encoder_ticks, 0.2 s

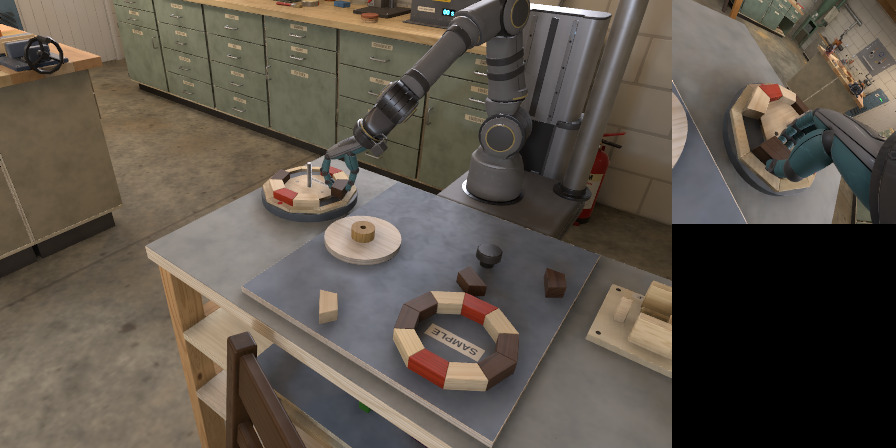R joints -99 -8 -115 118 -53 47 87, 424 -204 46, 1 0 -100, 33 -95 0, 23, tips 13 21 104, 17 56 105, 3 57 105. Torso joints 428. Base. Camera 1136 350 535, -66 -52 -55, -63 78 1
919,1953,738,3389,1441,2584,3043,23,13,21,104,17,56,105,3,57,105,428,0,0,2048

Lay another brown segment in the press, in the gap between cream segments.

909,1940,732,3397,1416,2581,3067,8,14,39,99,17,43,101,3,51,103,428,0,0,2048
